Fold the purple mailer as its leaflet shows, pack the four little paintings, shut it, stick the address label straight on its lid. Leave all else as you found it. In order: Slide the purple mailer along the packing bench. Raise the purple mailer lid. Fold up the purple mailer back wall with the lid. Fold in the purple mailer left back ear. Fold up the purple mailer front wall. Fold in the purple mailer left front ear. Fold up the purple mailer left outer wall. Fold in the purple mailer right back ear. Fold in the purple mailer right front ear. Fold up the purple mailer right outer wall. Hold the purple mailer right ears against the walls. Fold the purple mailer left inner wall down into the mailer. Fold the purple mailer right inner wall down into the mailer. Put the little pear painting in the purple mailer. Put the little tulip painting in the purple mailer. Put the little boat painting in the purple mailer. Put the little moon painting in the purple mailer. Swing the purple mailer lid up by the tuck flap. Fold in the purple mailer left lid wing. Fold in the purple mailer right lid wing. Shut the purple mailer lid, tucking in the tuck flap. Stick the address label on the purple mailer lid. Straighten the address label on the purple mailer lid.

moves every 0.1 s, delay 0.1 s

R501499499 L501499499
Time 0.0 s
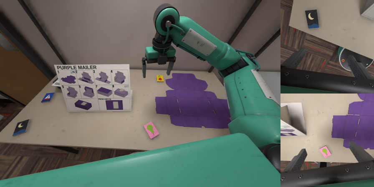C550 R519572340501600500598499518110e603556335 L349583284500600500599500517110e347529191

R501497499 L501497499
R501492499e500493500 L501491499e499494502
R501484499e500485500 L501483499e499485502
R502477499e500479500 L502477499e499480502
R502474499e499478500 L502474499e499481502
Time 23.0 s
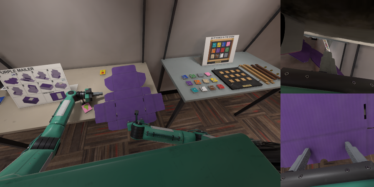C550 R489672325487579561598499522090e587643282 L417654379589526537462500593000e386626269

L522499503
L532499505
L535499505
R501498499 L535499505
R501495498 L535498505
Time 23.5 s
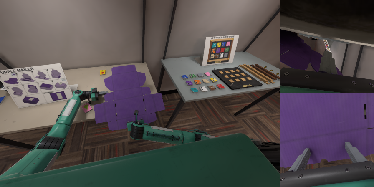C550 R488672325487579560598499522090e587643282 L430654382589526536462500593000e390628269

R501492496 L527498504
R502492496e501498503 L513499502
R501486499e499497507
R499474506e494496512 L500499499
R496469517e489495518
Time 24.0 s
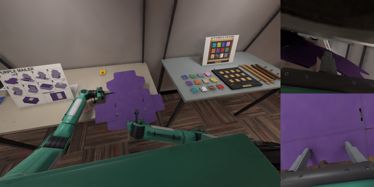C550 R489667324487579560598499522090e587643283 L439654383589526537462500593000e395630271

R494473530e487493523
R492482539e487491524
R491489543e487490523
R492499538e490492517
R495510529e495495510
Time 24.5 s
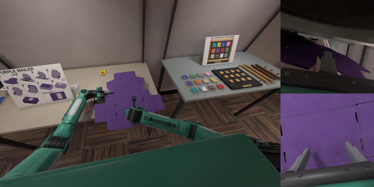C550 R484657343487579560598499522090e581639294 L439654383589526537462500593000e395630270

R497515518
R499513507
R501511501
R501514500
R501517500
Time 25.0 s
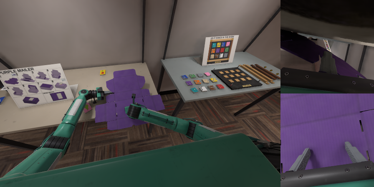C550 R483661350486578561597500522089e579638296 L439654384589526537462500593000e395630271

R501520500
R501521499
R501519499
hold
hold
hold
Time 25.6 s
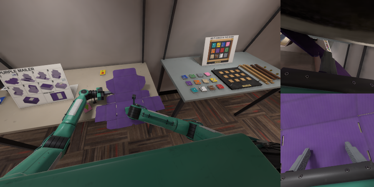C550 R483663350485577562597501522089e580638296 L439654384589526536462500593000e395630272

L501491498504504494500
L503485496508508489500
L503483495510510487500
R501518499497500498500 L504482494510511488500
L506483489509510492500
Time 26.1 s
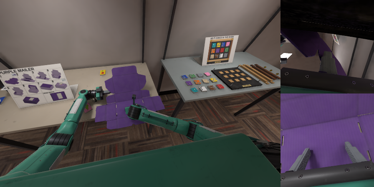C550 R483663350485577562597501522089e580638296 L440649382596509528473493596000e398630275

L509482483509509496500
L511485477510508501500
L513488475510508504500
L515495476510509507500
L515504478511511509500
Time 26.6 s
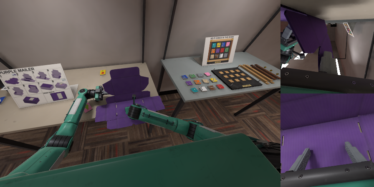C550 R483663350485577562598501522089e580638296 L445641372599505513488476596000e398631273

L513512481509512511500
L512516484507512513500
L511518486506512514500
L513520488505511515500
L513518490505508517500e491494503
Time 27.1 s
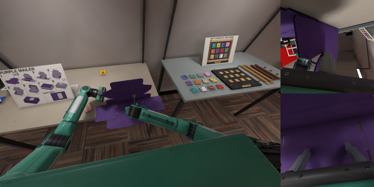C550 R483663351485577562598501522089e580638296 L450646363597525494516462591000e395629274

L507510491506506518500
L504507490508504517500
L504506490510503515500
L503506489513504512500
L503506489514505509500
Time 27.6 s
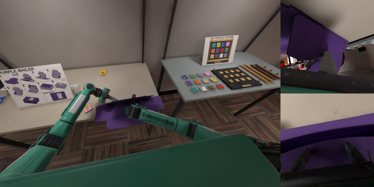C550 R483662350485577562597501522089e580638296 L453650358584554492536457583000e389626272

L503508487514508504500
L503510486513510499500
L502508489507508498500
L501505493500503499500
L499501500492497500500
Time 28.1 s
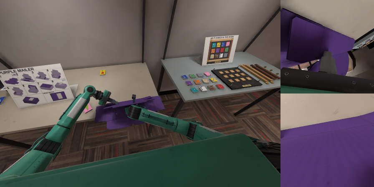C550 R482662350485577562597501523089e580638296 L454653354580559495546442567000e387628267

L496498506486493499500
L495496510484492497500
L493497512484492494500
L493497513484493492500
L493498512485493491500
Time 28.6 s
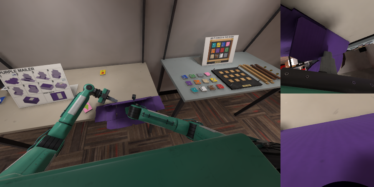C550 R482662350485577562597501523089e580638296 L452651358585552492533458584000e389627271

L493499512486492490500
L493500512486492491500
L492501512485492492500
L492501512486491493500
L493502510488488496500
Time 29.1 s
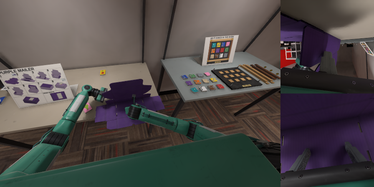C550 R482662350485577562597501523089e580638296 L448651364594534494514479597000e393627275

L495502509490485500500
L495503509491484502500
L494503510492484503500
L490505511492485505500
L485506513493488506500
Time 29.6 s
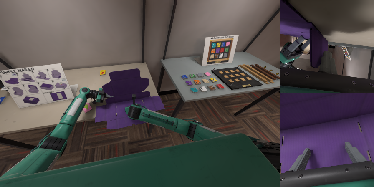C550 R482662350485577562597501523089e580638296 L445652370592536514487496599000e391629270

L474508511496493506500
L466509509498497505500
L475506505
L491502502
hold
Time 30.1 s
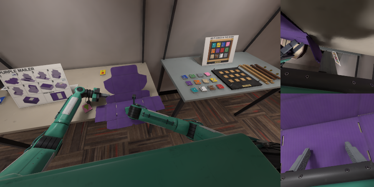C550 R483662350485577562597501523089e580638296 L433655374588544520478500598000e387626270

hold
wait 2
L499502501
hold
L500501501
hold
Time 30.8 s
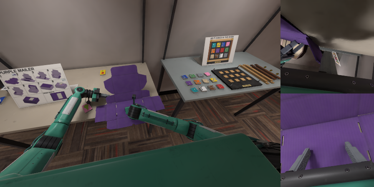C550 R483662350485577562597501523089e580638296 L432656374588544520478500598000e387626271

hold
R501516499 L503499488
R501515499496501497500 L505498475e488507475
R501515500491501496500 L507499469e487507470
R501516500484500495500 L511500470
R500516500481500494500 L515500473
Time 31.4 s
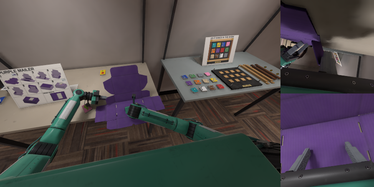C550 R483663350486580558597501523089e579638297 L435655365588544520478500598000e384628262

R500516500481500494500 L519500475
R500516500482500494500 L524500480
R500515500482500495500e484495512 L527500487
R500515501482500495500 L529500498
R500515501482500495500 L527499507
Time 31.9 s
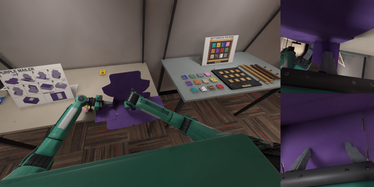C550 R483663351493595529597501523089e571635303 L445655354588544520478500597000e383633252

R499515501483500495500 L517498508
R499514501485500496500 L505500501
R499513501491500497500 L492501486
L482501472
L477500467
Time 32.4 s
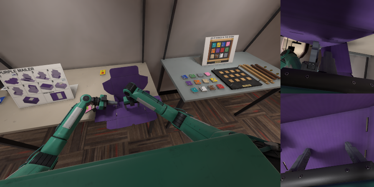C550 R482664351499600500597501523090e562631308 L451655354588544520478500598000e385634252

L476500469500499500500
L488500471500492499500
L501500472500486499500
L508500472500483499500
L508499473501482499500
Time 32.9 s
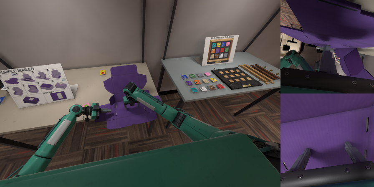C550 R482664351499600500597500523090e562631308 L444655337585543530467500594000e377633230

L508499472501481499500
L508500472500482498500
L509501474500482498500
L511502475501482499500
L513503477501482499500
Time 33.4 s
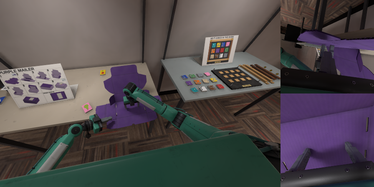C550 R482664351499600500597500523090e562631309 L448655322571541557437500578000e378632204

L514504478501482499500
L514504479501481499500
L514505479501481500500
L513505479501482500500
L513506480501482500500
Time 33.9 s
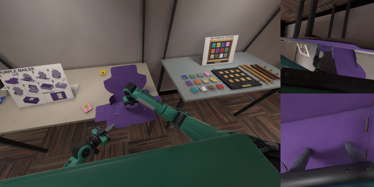C550 R482664352499600500597500523090e562631309 L455657310548539579415500552000e407637177

L516510483500484500500
L520515487500487500500
L524524497500493500500
L524530508
L511525525
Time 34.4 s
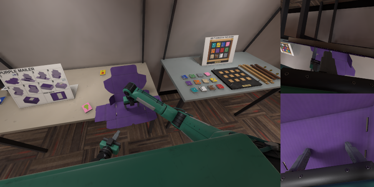C550 R481664352499600501597501523090e561631309 L465664303527538589404500530000e443633162

L497512535
L494493526499500500500
L498477511497500500500e515503509
L500470504495500501500e523500506
L499471506495500502500e526502510
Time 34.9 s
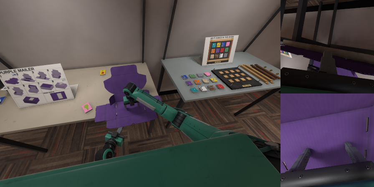C550 R482664352499600500597500523090e562631309 L467666314527539588404500529000e449640173

L499481504496500501500e518502508
L499491501e507500503
hold
hold
R501513499
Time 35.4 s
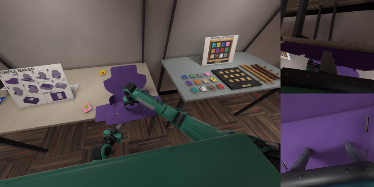C550 R482664351499600500597500523090e561631309 L466658315526545585404501529000e457640176

L499496501
L498488508498500501500
L497481516496500502500e513510526
L495481523494500502500e505515537
L494485527494500502500e499517543
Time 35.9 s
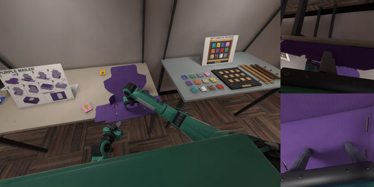C550 R482664352499600501597500523090e562631309 L466654319526548584404500529000e460643182

L494493530494500502500e493517545
L494500531494500502500e493515545
L494508530493501503500
L494513526494500503500
L497510516496500501500
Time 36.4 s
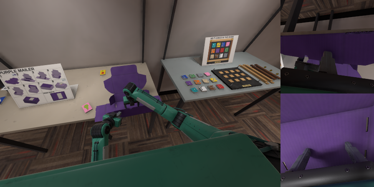C550 R482664352499600501597500523090e562631309 L462652333524560577404500530000e458650205

L498504504500501500500
L497496486505503498500e495497479
L494492469509506497500e485494458
L490497463509510497500e463495453
L489502467508514497500e443495460
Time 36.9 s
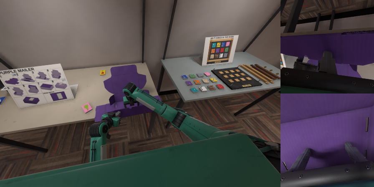C550 R481664351499600501597501523090e561631308 L460652331528556578406500534000e455650201

L490506475505516497500e435494474
L491507480503517498500e435493486
L491507483502518499500
L491506485501518499500
L489505488501518498500
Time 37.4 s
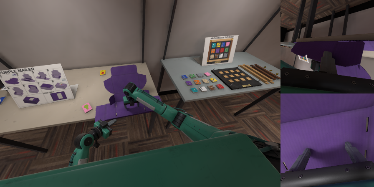C550 R482664352499600501597501523090e562631309 L456653317552548571420500560000e424647188

L488503490501518498500
L488502491501518499500
L488502492501518499500
L488502492501519499500
L488502495501518499500
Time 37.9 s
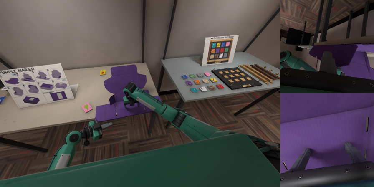C550 R482664352499600501597500523090e562631309 L450655312574545550444500583000e399641193

L491500507500517499500
L495499520500517499500
L497499528500515500500
L499499529500512500500
L503499529
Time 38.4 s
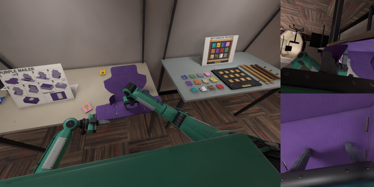C550 R482664352499600500597500523090e562631308 L445655318586544525472500596000e388640212

L507499530500502501500
L514500528
L521500524
L526499514
L527499505
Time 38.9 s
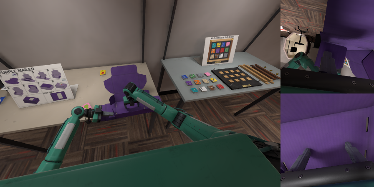C550 R482664351499600500597500523090e562631308 L450655332588544519478500598000e390642230

L520499501
L506500502
L487500509
L473500518
L465500521
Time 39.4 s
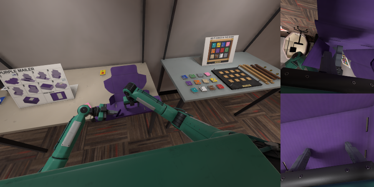C550 R482664351499600501597500523090e562631308 L456655335587544520478500598000e393643233

L466500517
L478500510
hold
hold
hold
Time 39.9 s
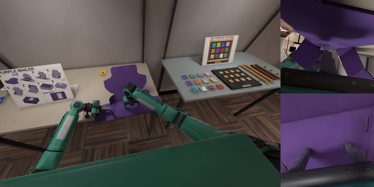C550 R482664351499600500597500523090e562631308 L442655342588544520478500598000e389640239

hold
R501505498 L490500484500492500500
R502498499500500499475 L479500468500484500500e495503442
R508496500 L475500460500481500500
R516496502 L478500462500480500500
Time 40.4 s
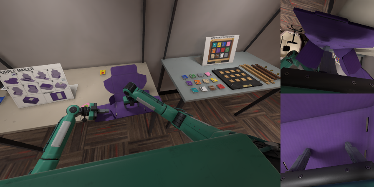C550 R482664350500600500597500523090e562631307 L438655335585544530467500594000e388640226

R520498504 L482503465500480500500
R519499505 L485505468500481499500
R511503503 L485506470500481500500
R505508501 L485508471500481500500
R501511499 L488513478500481500500
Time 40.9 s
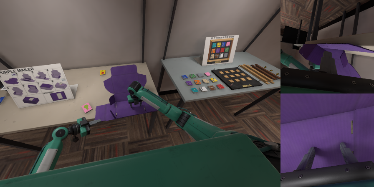C550 R490663353500600501597500523065e568631307 L428657317568544558435500576000e392638192

R501512499 L491519487500481500500
L493525495500481500500
R501513499 L494526501500482500500
L500518513500488500500
L506509524
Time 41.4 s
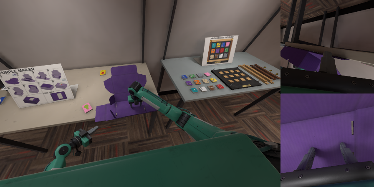C550 R490664354499600501597500523064e568632308 L422668311545544578413500550000e410638177

L509504529
L508501527
L504486517
L501471506499501500500
L500464502499503501500
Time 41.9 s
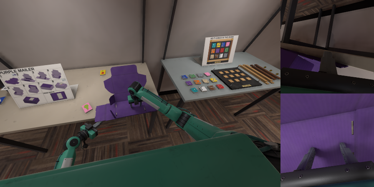C550 R490664354499600500597500523064e568632308 L425668323541543580411500546000e414644187

L502465504498506501500
L506469507497511502500
L510472508495515503500
L515476509495517504500
L520480510495518504500
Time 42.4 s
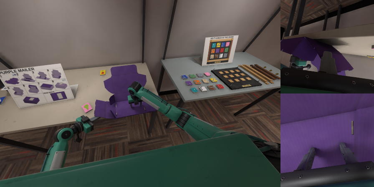C550 R490664354499600501597500523064e568632308 L427651326551549570419500559000e402644197

L524485511495517504500
L526491512496517505500
L527498512497518505500
L527504511497517505500
L525507510497517506500
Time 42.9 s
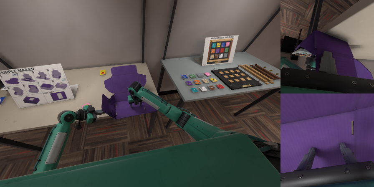C550 R490664354500600500597500523064e568632308 L440645332566559547442500582000e390642219

L523509510497517506500
L520508510497517506500
L519507511498516506500
L520507513499513505500
L522507514499508503500
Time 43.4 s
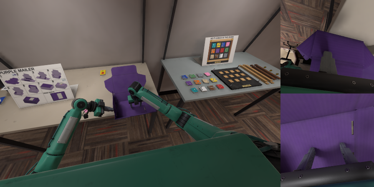C550 R490664354500600500597500523064e568632308 L451648337570569522471500596000e389640240

L516504509499504502500
L504500504
L485493500
L468487496
L460483493
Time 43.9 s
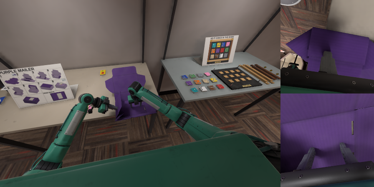C550 R490664354499600500597500523064e568632308 L454649340569571514479500598000e390638248

L461481492
L463478493
L466474493
L472468495
L479466496e488490504
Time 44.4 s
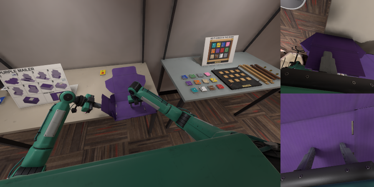C550 R490664354499600501597500523064e568632308 L434638336569571515478500598000e378632243

L489478498e494495504
L497492499
L501499500500500500500
hold
R501511498 L500500499500501500500
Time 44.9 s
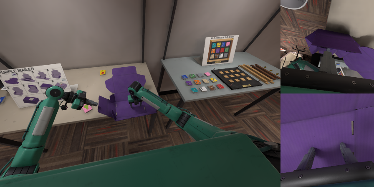C550 R490664354499600501597500523064e568631308 L428628334569571515478500598000e375629244

R501504498 L497496492502505502500
R501496498 L497493488504510505500
R501487498e504491510 L514495499504512507500
R502481499500501500460e509484516 L534499516504512507540
R511485502496506503460e517483515 L545501525504512506540
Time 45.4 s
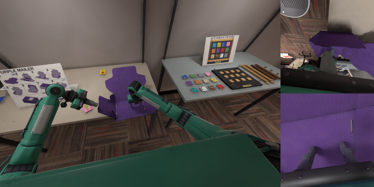C550 R490660353500600500597500522064e570630309 L431627333565575509493494600000e374626245

R519492502491511506460e526485510 L542502525504512506540
R523495502489514507467e531485508 L527502515504512506540
R523495502489514507500e531486506 L512501505505512507500
R522495502489514507500e526493499 L504502500505512506500e496488514
R521495502489514507500 L503502500504512506500e490483514
